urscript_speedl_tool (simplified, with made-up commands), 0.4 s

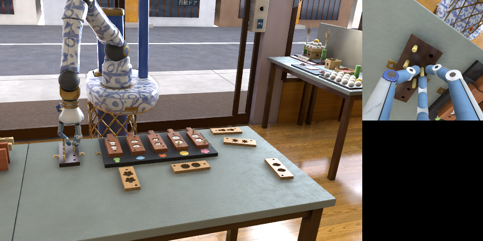R -394 626 1271, 0 100 0, 95 0 31, 13, tips 0 -14 147, 13 7 147, -12 7 146. Base. Camera 664, 2 37 93, 100 -5 0

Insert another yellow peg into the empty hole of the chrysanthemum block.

speedl(in_tool([0.000, 0.000, 0.000, 0.00, 0.00, 0.00]), a=5)
rq_move(255)
set_thumb([0.000, 0.015, 0.000])
set_index([-0.017, -0.010, 0.000])
set_middle([0.015, -0.008, 0.000])
set_base([0.000, 0.000, 0.000])
